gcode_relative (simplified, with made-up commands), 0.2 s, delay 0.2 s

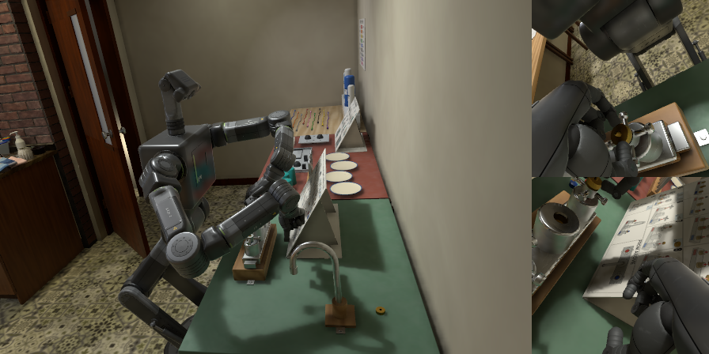R 420 -203 125, 0 0 -100, -2 100 0, 23, tips 16 21 107, 16 73 108, 6 44 74, -10 40 66, -21 39 60. L 291 -41 136, 0 -1 -100, 98 19 0, 10, tips 18 -30 106, 17 -64 108, 7 -45 63, -10 -42 56, -22 -42 51. Base. Camera 609 -1231 747, -21 91 -36, 98 19 -11

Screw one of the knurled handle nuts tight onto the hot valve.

T1 G91 G1 X0.0 Y0.0 Z0.0 A0.0 B0.0 C0.0 S22.8
T2 G91 G1 X-0.7 Y0.8 Z0.1 A0.0 B0.1 C-23.3 S0.0
